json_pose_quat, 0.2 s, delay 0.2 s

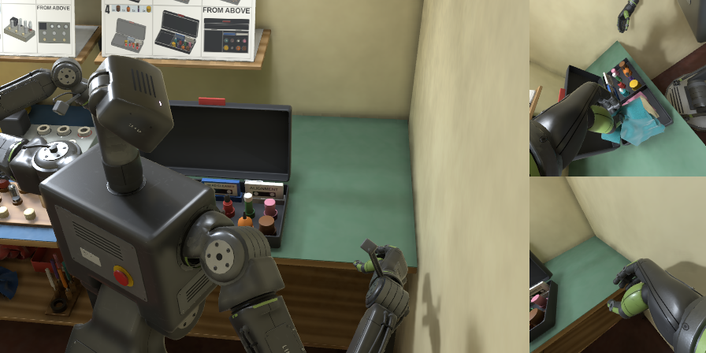R 372 -313 906, 30 76 -57, 93 -36 1, 32, tips 15 23 124, 21 71 125, 4 71 125, -13 71 121, -28 73 109. L 263 293 1040, 0 0 -100, -45 89 0, 0, tips 16 -43 122, 22 -58 125, 5 -57 125, -12 -52 122, -28 -55 109. Base. Camera -543 -721 1953, 62 46 -63, 57 -82 -4
{"right": {"position": [0.372, -0.313, 0.906], "rotation": [0.259, -0.730, -0.502, -0.385], "gripper": 0.032, "thumb": [0.015, 0.023, 0.124], "index": [0.021, 0.071, 0.125], "middle": [0.004, 0.071, 0.125], "ring": [-0.013, 0.071, 0.121], "little": [-0.028, 0.073, 0.109]}, "left": {"position": [0.263, 0.293, 1.040], "rotation": [0.001, 0.231, -0.973, -0.001], "gripper": 0.000, "thumb": [0.016, -0.043, 0.122], "index": [0.022, -0.058, 0.125], "middle": [0.005, -0.057, 0.125], "ring": [-0.012, -0.052, 0.122], "little": [-0.028, -0.055, 0.109]}, "base": [0.000, 0.000, 0.000]}

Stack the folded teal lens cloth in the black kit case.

{"right": {"position": [0.372, -0.312, 0.906], "rotation": [0.260, -0.730, -0.502, -0.385], "index": [0.021, 0.070, 0.125], "ring": [-0.013, 0.070, 0.121], "little": [-0.028, 0.072, 0.109]}, "left": {"position": [0.275, 0.269, 1.031], "rotation": [0.000, 0.232, -0.973, 0.000], "thumb": [0.017, -0.057, 0.116], "index": [0.020, -0.047, 0.122], "middle": [0.005, -0.053, 0.123]}}
